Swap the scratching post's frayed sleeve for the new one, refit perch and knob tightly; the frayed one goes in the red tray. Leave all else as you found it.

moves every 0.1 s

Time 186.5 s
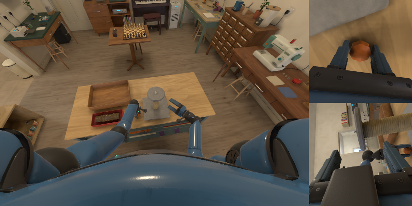C559 R528677355424500565500600500094e552653244 L458740355500600500462500407040e450644285

L500500500500500500460
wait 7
R500500501
hold
hold
hold
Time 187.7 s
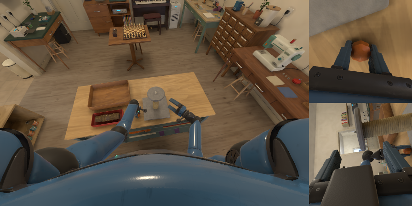C559 R528677356424500565500600500094e552653244 L458740355500600500462500407038e450644285

L500493500
L500486500
L501477501502498499500
L502470502505496498500
L504467503508493497500
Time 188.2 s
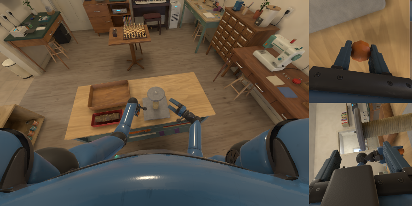C559 R528677356424500565500600500094e552653244 L459728356502600506467506406038e449647277

L505467504511491497500
L506468505512489496500
L506468506513488495500
L506466507512488494500
L507465506511488493500
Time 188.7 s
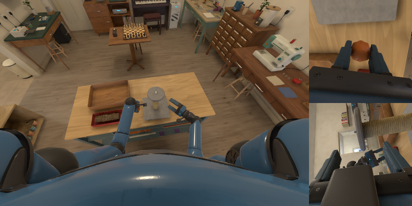C559 R528677356424500565500600500094e552653244 L462709359507595529489530405038e447651264

L507463506511487493500
L507460506509486492500
L508457506507485492500
L508456505505485492500
L509456506501485492500
